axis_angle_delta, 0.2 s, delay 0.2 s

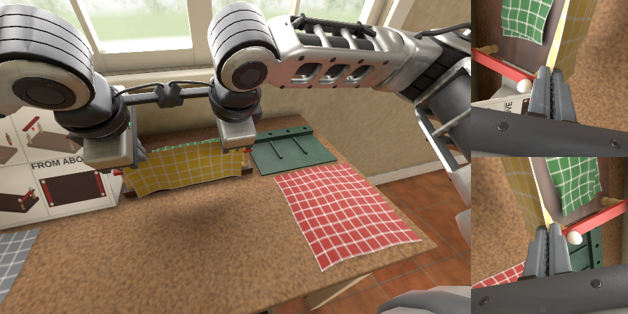R 415 -103 178, 47 -3 -88, 88 -5 47, 2. L 424 67 179, 47 -3 -88, -88 6 -47, 2. Base. Head -18 42. Camera 119 -26 408, 71 -23 -67, -31 -95 0

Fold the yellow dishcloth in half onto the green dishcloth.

right position: 6.1 -0.4 -0.1; rotation: -0.06 -1.00 0.00 10.4; gripper: 0.5
left position: 6.1 -0.4 0.0; rotation: -0.09 -1.00 0.00 10.4; gripper: 0.0
base: 0.0 0.0 0.0
